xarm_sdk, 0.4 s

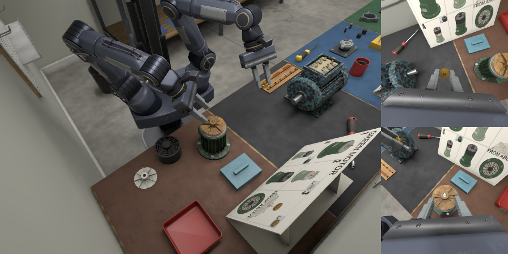R 493 -7 199, 36 51 -78, 82 -58 0, 52. L 495 230 225, 53 4 -85, -18 -97 -15, 25. Base. Camera 976 -234 795, -59 21 -78, 43 90 -9
right.set_servo_cartesian([493.3, -7.0, 198.6, -179.9, -38.5, 54.6])
right.set_gripper_position(398)
left.set_servo_cartesian([494.7, 230.2, 224.9, -169.9, -30.3, -15.6])
left.set_gripper_position(192)
base.move(0.0, 0.0, 0.0)

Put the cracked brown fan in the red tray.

right.set_servo_cartesian([498.7, 0.6, 187.7, -179.9, -38.5, 54.7])
right.set_gripper_position(336)
left.set_servo_cartesian([494.4, 230.1, 225.2, -169.9, -30.3, -15.6])
left.set_gripper_position(130)
